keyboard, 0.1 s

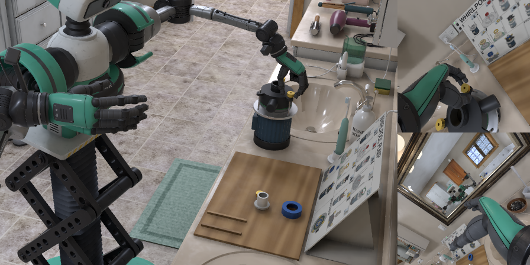R -128 493 963, 74 4 67, 67 -6 -74, 96, tips 15 -12 123, 21 106 124, 4 106 125, -13 107 122, -28 104 102. L 336 849 1702, -2 100 0, -96 -2 29, 31, tips 15 -24 125, 24 -70 126, 6 -71 126, -10 -41 64, -22 -40 58. Base. Camera 1077, 2 51 86, 100 -4 0

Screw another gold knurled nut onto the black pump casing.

L> a1 q11
